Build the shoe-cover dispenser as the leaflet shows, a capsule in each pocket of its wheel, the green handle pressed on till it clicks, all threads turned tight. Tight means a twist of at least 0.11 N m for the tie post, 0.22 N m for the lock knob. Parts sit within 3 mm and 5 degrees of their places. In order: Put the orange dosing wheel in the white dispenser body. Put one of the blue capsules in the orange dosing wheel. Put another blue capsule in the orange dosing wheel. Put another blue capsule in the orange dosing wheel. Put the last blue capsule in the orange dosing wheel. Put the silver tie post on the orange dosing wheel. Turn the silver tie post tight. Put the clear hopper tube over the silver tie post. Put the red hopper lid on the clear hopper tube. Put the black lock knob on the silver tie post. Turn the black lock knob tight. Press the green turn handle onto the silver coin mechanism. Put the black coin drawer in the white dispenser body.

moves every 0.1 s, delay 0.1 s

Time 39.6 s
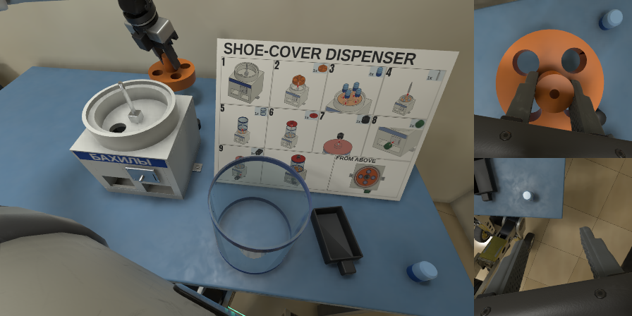C552 R601542251496597526599500514060e620530180 L455579395517594529586500449034e411516319 E524552

L496459466499483500500
L496457468499484501500
L496455471499484501500
L497454472499484500500
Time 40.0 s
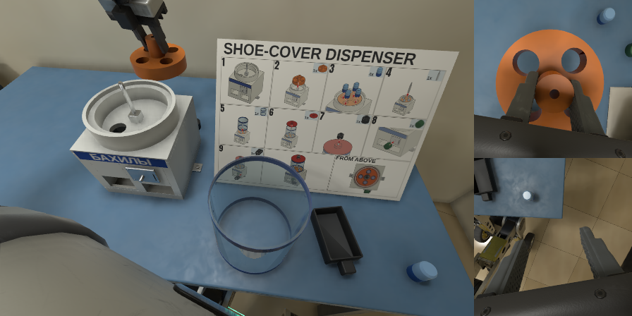C552 R601542251496597526599500514060e620530180 L453561381508594532596501472034e401513310 E524552

L497456468499483500500
L497460463499484500500
L498467458499485500500
L499474453499485500500e491496488
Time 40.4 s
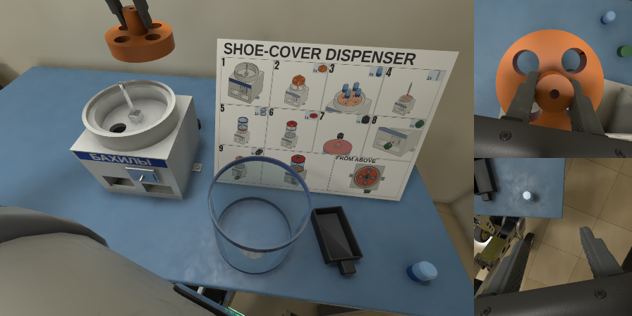C552 R601542251496597526599500514060e620530180 L451543367501595533600501495034e397510305 E524552

L499481449499486500500e491498488
L499486448499486500500e491500489
L499493450499485500500e493501491
L499499455500484500500
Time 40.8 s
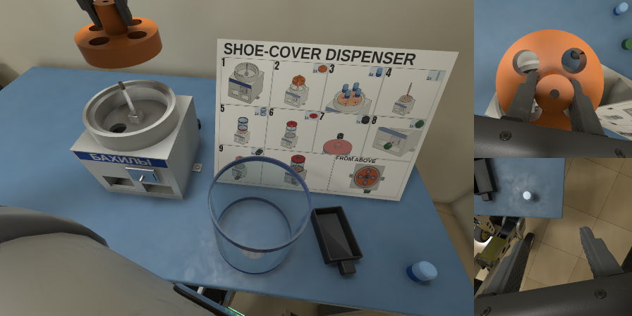C552 R601542251496597526599500514060e620530180 L451536346494594532599500517034e393510300 E524552

L499507468500485500500
L499512482500487500500
L500515492500491501500
L500515497500495501500
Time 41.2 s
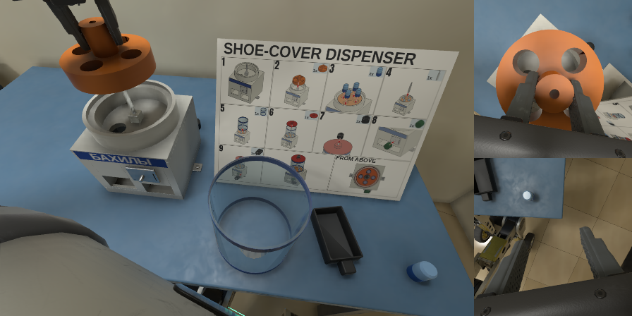C552 R601542251496597526599500514060e620530180 L450539334488594532593500537034e391511298 E524552

L500516499
L500517499
L500516499
L500513500
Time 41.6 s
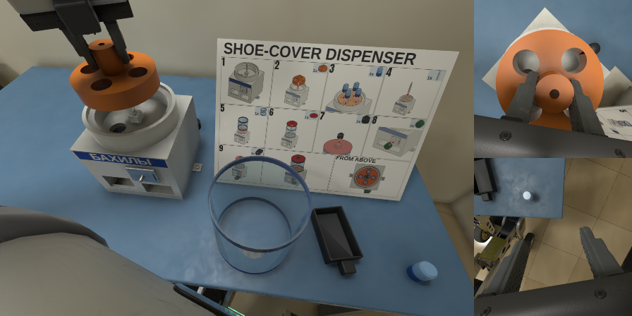C552 R601542251496597526599500514060e620530180 L450546334486594531592500539034e391513298 E524552

L500507500
hold
hold
L500500500
L500502500
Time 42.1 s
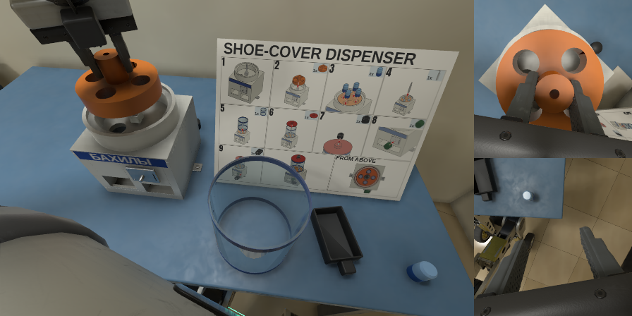C552 R601542251496597526599500514060e620530180 L450549334486594531592500539034e390515298 E524552

L501504500
L501505500
L500505500500500499500
L500505500
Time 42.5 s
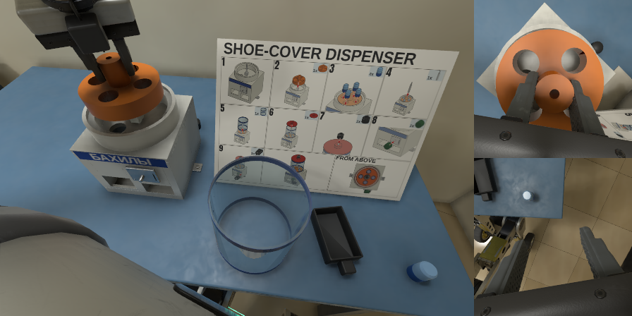C552 R601542251496597526599500514060e620530180 L450551334486594531592500539034e390515298 E524552

L500505500
L500505500
L500505500
L500505499
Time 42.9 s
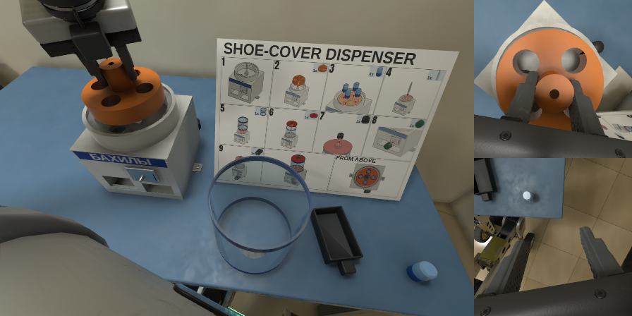C552 R601542251496597526599500514060e620530180 L450553334487594531592500539034e390517298 E524552

L500505499
L500505500
L500505500
L500505500
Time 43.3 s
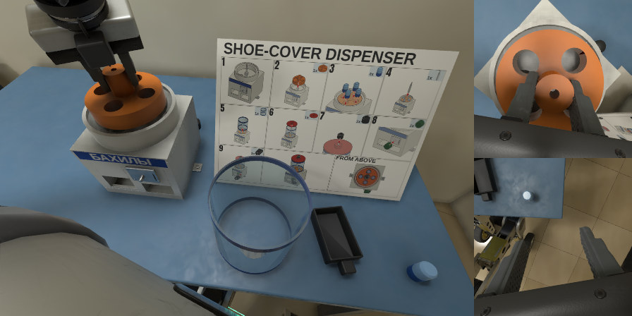C552 R601542251496597526599500514060e620530180 L450556334487594531592500539034e389518297 E524552

L500505500
L500505500
L501505500
L501505500
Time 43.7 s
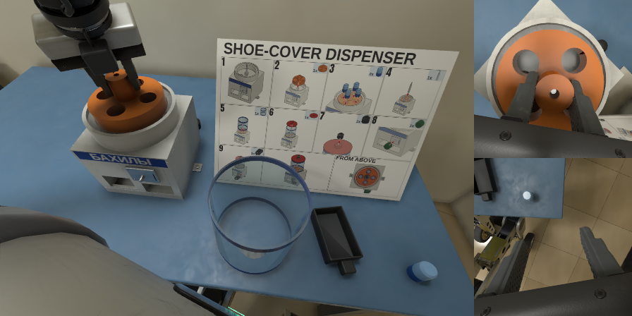C552 R601542251496597526599500514060e620530180 L450558334487594531592500539034e389519297 E524552

L500505499
L500505499
L500506500
L500506500
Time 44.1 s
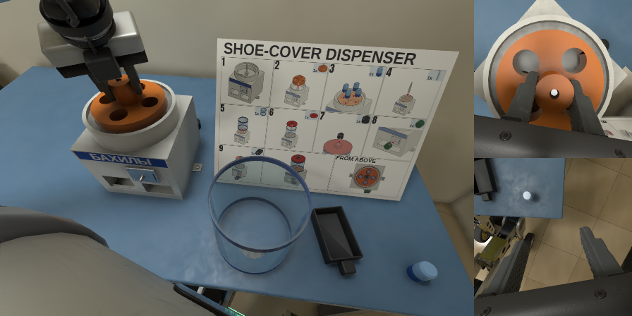C552 R601542251496597526599500514060e620530180 L450560334487594532592500539034e389519297 E524552

L500505500
L500505500
L500505500
L500505500
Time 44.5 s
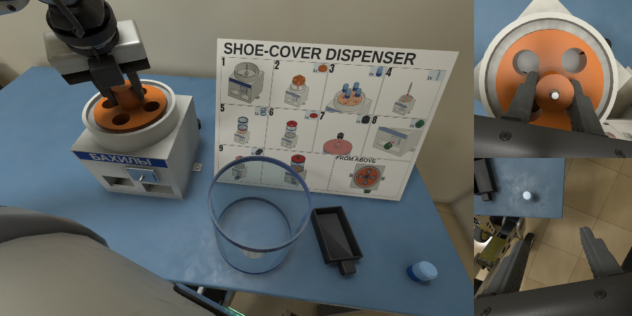C552 R601542251496597526599500514060e620530180 L450563334487594531592500539034e389520297 E524552

L501504499
L501502499
hold
L500500500
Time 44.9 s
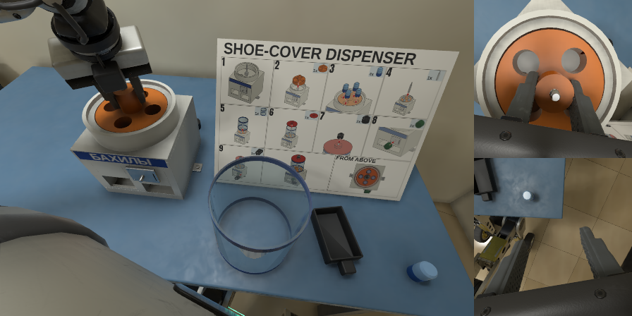C552 R601542251496597526599500514060e620530180 L450564334487594532592500539034e389521297 E524552

hold
L500501500500500500518
hold
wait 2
L500498500
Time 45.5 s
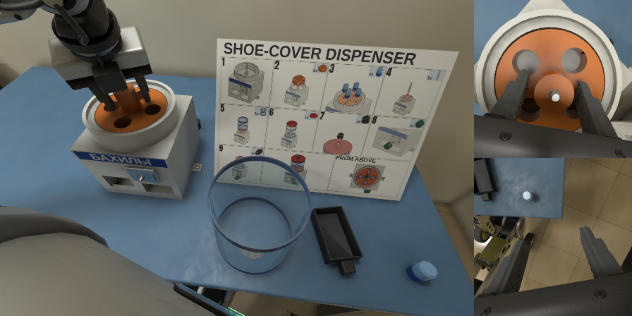C552 R601542251496597526599500514060e620530180 L450565334487594532592500539052e389521297 E524552

L500490500
L500481500
L501472500500501500500e502489501
L501468503500503500500e504485501
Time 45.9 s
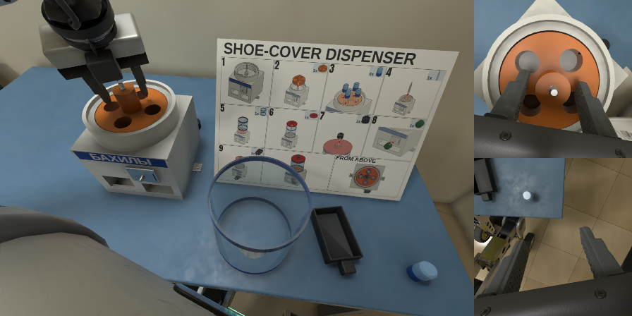C552 R601542251496597526599500514060e620530180 L450559334487594532592500539052e389520297 E524552

L506472515500509501500
L510482528500514502496
L515496540500515501500
L517508546500513500500
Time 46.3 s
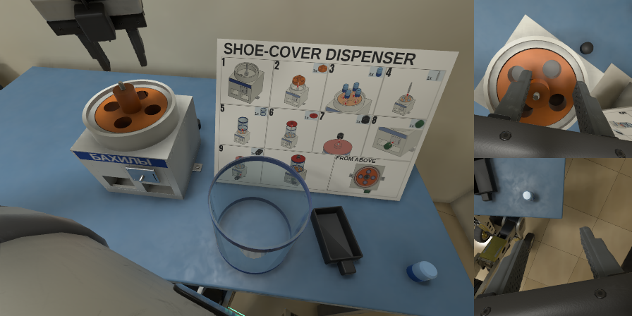C552 R601542251496597526599500514060e620530180 L454549344491594533597501523048e393512301 E524552

L519515547500511500500
L520518546501511500500e521490519
L521522544501511500500e522491519
L522525542501512499500e524496520
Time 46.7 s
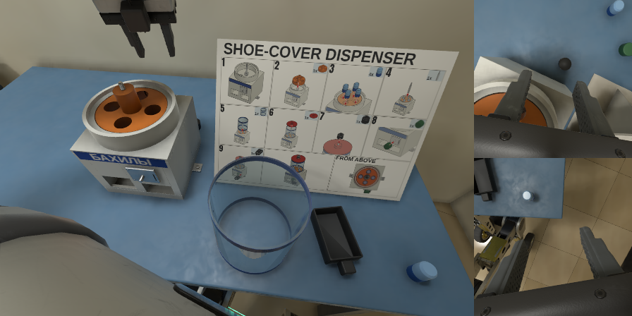C552 R601542251496597526599500514060e620530180 L463557364496594534600502506048e402508309 E524552

L524528539501513499500e525500520
L525529537501513499500
L525528537500512499500
L526527538500512499500
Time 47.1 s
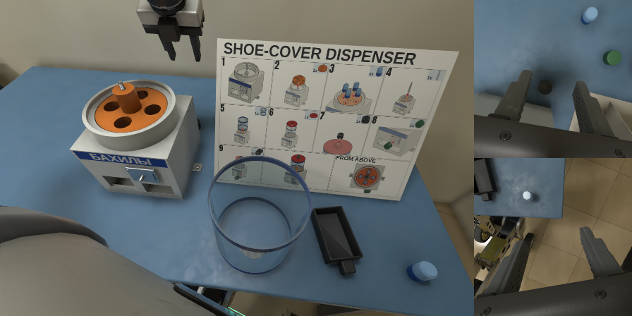C552 R601542251496597526599500514060e620530180 L472567378502594534600501490048e411508316 E524552

L526524540501512499500
L526523540501512500500
L525524539500512500500
L523526537500512499500
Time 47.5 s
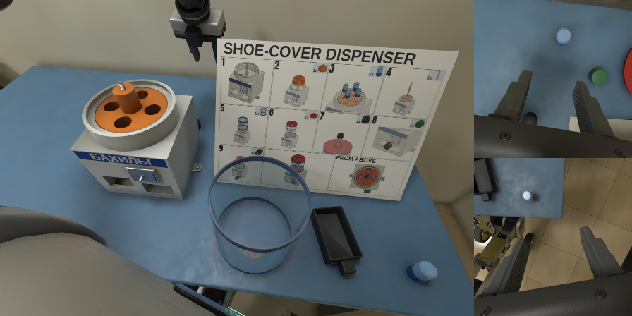C552 R601542251496597526599500514060e620530180 L483577395508594533596501473048e426512325 E524552

L517527530501511499500
L512526521501510499500
L507521513500508499500
L504516508500506500500
